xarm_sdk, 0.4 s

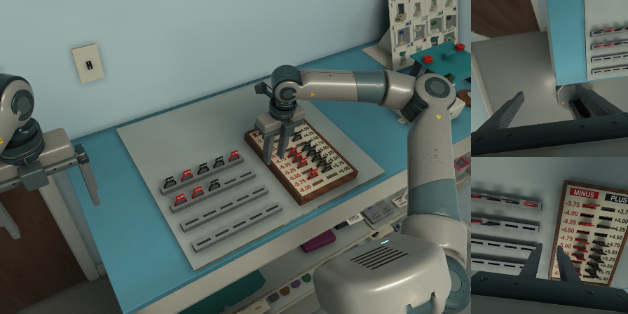R 574 -248 104, -1 -1 -100, -1 -100 1, 36. L 501 318 328, 0 0 -100, 0 -100 0, 128. Base. Camera 21 271 917, 55 -38 -74, -52 -85 5
right.set_servo_cartesian([574.4, -248.4, 104.4, 179.5, 0.3, -0.8])
right.set_gripper_position(238)
left.set_servo_cartesian([501.5, 318.3, 327.5, -179.9, 0.1, 0.1])
left.set_gripper_position(850)
base.move(0.0, 0.0, 0.0)

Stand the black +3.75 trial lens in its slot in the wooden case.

right.set_servo_cartesian([598.2, -125.4, 97.0, 179.9, 0.1, -0.7])
left.set_servo_cartesian([501.6, 318.6, 327.5, -180.0, 0.1, 0.1])
base.move(-0.1, 0.0, 0.0)
